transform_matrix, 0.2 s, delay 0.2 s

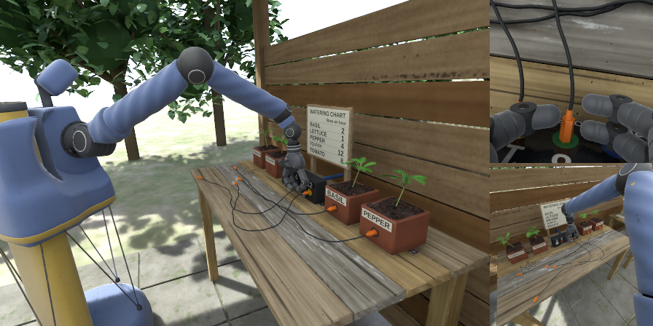R 462 -985 41, -6 -7 -100, 62 78 -9, 20, tips 0 -23 159, 15 20 160, -15 21 160. Base. Camera -628 -1304 524, 85 44 -29, 44 -89 -7
matrix: -0.779 0.624 -0.059 0.462 0.627 0.776 -0.068 -0.985 0.004 -0.090 -0.996 0.041; gripper: 0.020; thumb: 0.000 -0.023 0.159; index: 0.015 0.020 0.160; middle: -0.015 0.021 0.160
base: 0.000 0.000 0.000

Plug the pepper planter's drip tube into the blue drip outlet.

matrix: -0.779 0.624 -0.060 0.452 0.626 0.777 -0.067 -0.975 0.005 -0.090 -0.996 0.066; gripper: 0.026; thumb: 0.000 -0.025 0.159; index: 0.015 0.022 0.161; middle: -0.015 0.024 0.160
